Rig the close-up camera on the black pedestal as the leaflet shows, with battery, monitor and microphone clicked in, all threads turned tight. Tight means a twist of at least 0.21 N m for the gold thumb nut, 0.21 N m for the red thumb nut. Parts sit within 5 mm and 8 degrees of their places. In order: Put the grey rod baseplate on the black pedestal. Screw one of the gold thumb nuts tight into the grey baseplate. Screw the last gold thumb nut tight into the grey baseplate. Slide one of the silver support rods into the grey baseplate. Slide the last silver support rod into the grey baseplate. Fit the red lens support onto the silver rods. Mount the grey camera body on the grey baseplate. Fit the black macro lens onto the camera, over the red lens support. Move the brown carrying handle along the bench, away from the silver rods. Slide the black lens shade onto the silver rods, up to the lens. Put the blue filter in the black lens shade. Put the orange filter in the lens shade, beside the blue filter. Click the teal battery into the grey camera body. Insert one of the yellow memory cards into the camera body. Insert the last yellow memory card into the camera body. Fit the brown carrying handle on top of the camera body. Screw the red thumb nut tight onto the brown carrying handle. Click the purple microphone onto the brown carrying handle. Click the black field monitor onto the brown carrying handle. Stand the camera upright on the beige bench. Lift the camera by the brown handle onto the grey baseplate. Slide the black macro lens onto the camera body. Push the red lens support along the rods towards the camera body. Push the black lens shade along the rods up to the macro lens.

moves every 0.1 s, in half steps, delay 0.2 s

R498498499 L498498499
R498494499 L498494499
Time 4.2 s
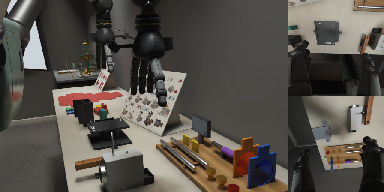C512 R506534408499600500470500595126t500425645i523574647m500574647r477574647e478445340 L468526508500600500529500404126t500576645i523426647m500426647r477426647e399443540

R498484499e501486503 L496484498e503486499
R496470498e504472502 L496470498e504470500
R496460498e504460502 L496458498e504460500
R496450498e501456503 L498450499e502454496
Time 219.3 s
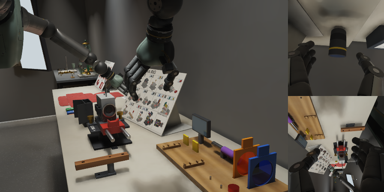C512 R506533425483588544406500466080t500450645i523547647m500548647r477547647e458460349 L479580649568570522468501595105t500562645i523439647m500440647r477439647e374481615

hold
L499500502t500495500i500502500m500502500r500502500
L501504503502500501500t500491500i500506500m500506500r500506500
L502508504t500489500i500509500m500509500r500509500
L505514508t500491500i500511500m500511500r500511500
L513520510t500494500i500511500m500511500r500511500
L520524510503500499500t500495500i500511500m500511500r500511500
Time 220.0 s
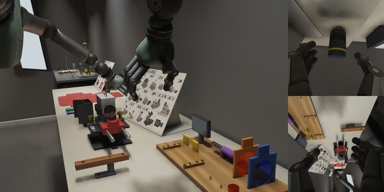C512 R506533425483588544406500466080t500450645i523547647m500548647r477547647e458460349 L480582651567570522468500595087t500553645i523447647m500448647r477447647e376483615

L525528508t500495500i500511500m500511500r500511500
L524526507t500494500i500511500m500511500r500511500
L519520504t500492500i500512500m500512500r500511500
R497498501 L511510502t500491500i500511500m500511500r500512500
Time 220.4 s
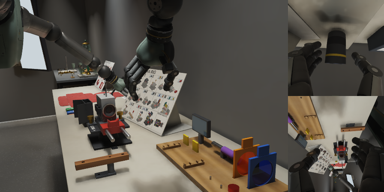C512 R506533425483588544406500466080t500450645i523547647m500548647r477547647e458460349 L485588653568570523469499595072t500549645i523459647m500459647r477459647e384487613

L502504501t500491500i500505500m500505500r500505500
L499500502498498499500t500491500i500505500m500499500r500505500
L499498502500500500500
Lt500484497i500509498m500512498r500510498
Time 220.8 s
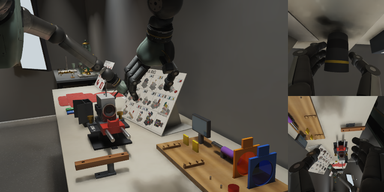C512 R506533425483588544406500466080t500450645i523547647m500548647r477547647e458460349 L487590653568570523468499595055t500540645i523469647m500468647r477469647e386489612

Lt500468490i500517495m500523494r500519495
Lt500456480i500525491m500528491r500527490
Li500523492m500526492r500525491
L497498498t500455480i500525492m500529492r500528491
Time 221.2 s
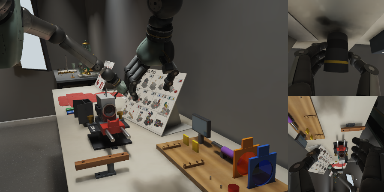C512 R506533425483588544406500466080t500450645i523547647m500548647r477547647e458460349 L487590654568570523469499595051t500537645i523473646m500468647r477471647e387489612

Lt500456480m500529491
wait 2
L498494499t500457481r500527491
L498490499
L498482499
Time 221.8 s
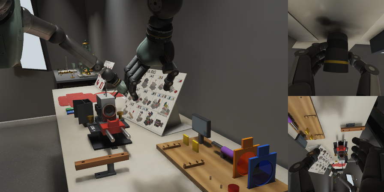C512 R506533425483588544406500466080t500450645i523547647m500548647r477547647e458460349 L487590653567570523469499595050t500536644i523473646m500468647r477472647e386489612

L498472499
L494460494
L486448489t500458482i500524492m500528492
L474436482e457460514
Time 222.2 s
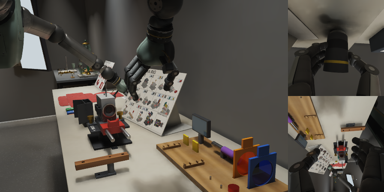C512 R506533425483588544406500466080t500450645i523547647m500548647r477547647e458460349 L487587653567570523469499595050t500536644i523473646m500468647r477472647e384486613

L462430475501500498500e441458513
L448422466e421460511
L443418456503500499500
L447414445506500501500
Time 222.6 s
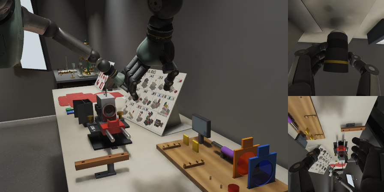C512 R506533425483588544406500466080t500450645i523547647m500548647r477547647e458460349 L481573649568570523468499595050t500536644i523473646m500468647r477472647e369477616

L456414434507502504500
R499500497 L468418422509502505500
L478424412509500505500
L482434405506500506500
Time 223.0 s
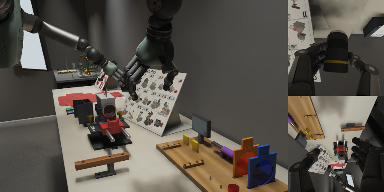C512 R506533425483588544406500466080t500450645i523547647m500548647r477547647e458460349 L470555636567570526468495595050t500536644i523473646m500468647r477472647e351473615

L483438401
L477444402497500501500
L475450403493500496500
L475458415491500495500
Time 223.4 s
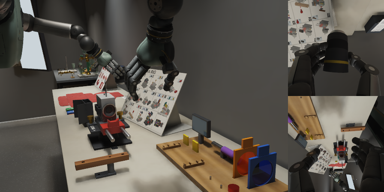C512 R507533425483588544406500466080t500450645i523547647m500548647r477547647e458460349 L466540613565571528469491595050t500536644i523473646m500468647r477472647e348472614

L478468433491500495500
L486478454493500496500
L490488473494500499500
L494494487
